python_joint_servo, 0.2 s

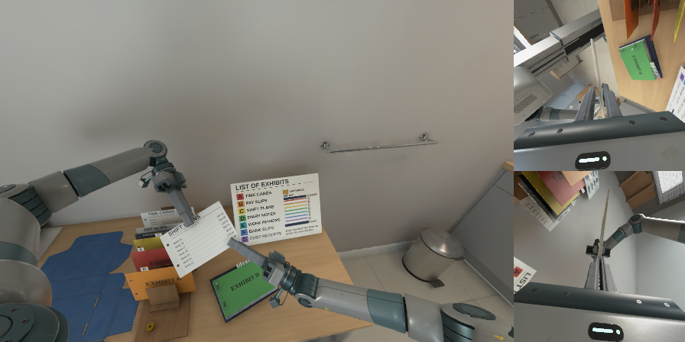R joints 52 14 -104 89 -128 -39 -132, 462 237 306, 6 95 32, -68 -20 71, 3. L joints 52 68 -58 89 130 -98 -40, 459 379 345, -40 -71 -58, 68 20 -71, 20. Torso joints 911. Base. Camera 138 35 852, 75 29 -59, 36 -93 0
right.servo_j([0.915, 0.253, -1.817, 1.559, -2.239, -0.683, -2.310])
right.gripper.move(0.003)
left.servo_j([0.915, 1.188, -1.008, 1.546, 2.267, -1.708, -0.697])
left.gripper.move(0.020)
torso.move(0.911)
base.move(0.000, 0.000, 0.000)

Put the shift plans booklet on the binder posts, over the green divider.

right.servo_j([0.917, 0.294, -1.844, 1.569, -2.236, -0.704, -2.276])
right.gripper.move(0.000)
left.servo_j([0.968, 1.187, -0.997, 1.469, 2.229, -1.791, -0.714])
left.gripper.move(0.012)
